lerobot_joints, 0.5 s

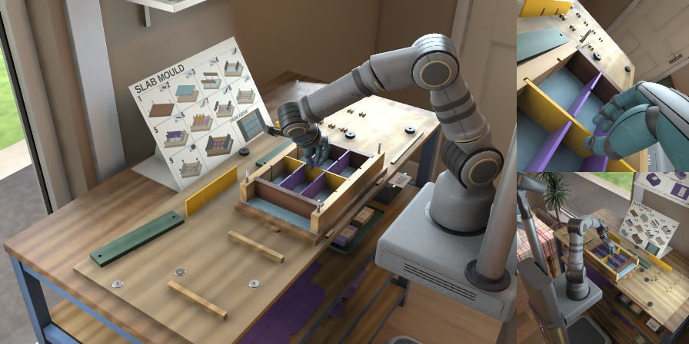R joints -47 21 -20 106 -29 77 132, 409 74 99, 1 -7 -100, -5 -100 7, 16, tips 13 25 105, 17 54 105, 3 53 105. Torso joints 541. Base. Camera -190 1119 879, 49 -67 -56, -81 -59 -1
{"j1.pos": -47.2, "j2.pos": 21.3, "j3.pos": -20.3, "j4.pos": 106.4, "j5.pos": -28.7, "j6.pos": 77.5, "j7.pos": 132.4, "grip.pos": 20, "thumb_x.pos": 12.5, "thumb_y.pos": 25.1, "thumb_z.pos": 104.6, "index_x.pos": 17.3, "index_y.pos": 53.8, "index_z.pos": 105.2, "middle_x.pos": 3.1, "middle_y.pos": 53.3, "middle_z.pos": 105.1, "t1.pos": 541.4, "forward.pos": 0.0, "left.pos": 0.0, "turn_left.pos": 0.0}

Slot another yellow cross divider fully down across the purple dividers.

{"j1.pos": -47.6, "j2.pos": 20.1, "j3.pos": -17.5, "j4.pos": 100.3, "j5.pos": -34.7, "j6.pos": 73.5, "j7.pos": 116.8, "grip.pos": 20, "thumb_x.pos": 12.6, "thumb_y.pos": 24.5, "thumb_z.pos": 104.9, "index_x.pos": 17.2, "index_y.pos": 54.5, "index_z.pos": 105.7, "middle_x.pos": 3.1, "middle_y.pos": 53.1, "middle_z.pos": 105.0, "t1.pos": 541.4, "forward.pos": 0.0, "left.pos": 0.1, "turn_left.pos": 0.0}
